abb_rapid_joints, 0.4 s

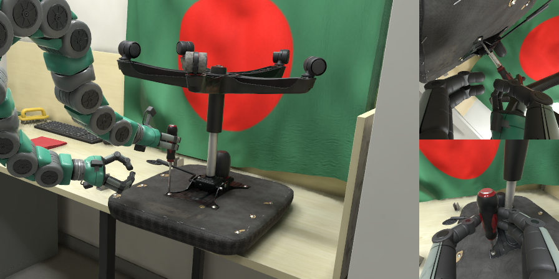R joints 5 9 2 32 10 -17 83, 777 -331 242, 93 -23 -30, -25 -97 -2, 25, tips 0 -21 144, 12 21 146, -12 21 145. L joints -30 16 -12 30 5 -24 -114, 683 -266 157, 75 -65 -13, 57 53 63, 12, tips 0 15 129, 12 -14 130, -12 -14 130. Camera -406 -931 591, 90 36 -25, 39 -92 7
T_ROB_R: MoveAbsJ [5.0,9.1,2.4,32.5,10.3,-16.9,82.8], vmax, fine, tool0;
T_ROB_R: g_MoveTo 24.9;
T_ROB_R: Set_thumb [0.0,-21.1,144.4];
T_ROB_R: Set_index [11.5,21.2,145.8];
T_ROB_R: Set_middle [-11.5,20.6,145.5];
T_ROB_L: MoveAbsJ [-29.7,15.8,-12.2,30.3,5.0,-24.1,-113.5], vmax, fine, tool0;
T_ROB_L: g_MoveTo 12.3;
T_ROB_L: Set_thumb [0.0,15.3,129.2];
T_ROB_L: Set_index [11.5,-14.3,130.2];
T_ROB_L: Set_middle [-11.5,-13.9,130.3];

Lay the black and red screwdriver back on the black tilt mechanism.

T_ROB_R: MoveAbsJ [18.2,9.9,7.2,31.2,-38.6,-15.2,96.8], vmax, fine, tool0;
T_ROB_R: g_MoveTo 10.3;
T_ROB_R: Set_thumb [0.0,6.7,131.4];
T_ROB_R: Set_index [11.5,-2.4,135.9];
T_ROB_R: Set_middle [-11.5,0.5,137.5];
T_ROB_L: g_MoveTo 12.4;
T_ROB_L: Set_thumb [0.0,15.4,129.2];
T_ROB_L: Set_index [11.5,-14.4,130.2];
T_ROB_L: Set_middle [-11.5,-13.9,130.2];
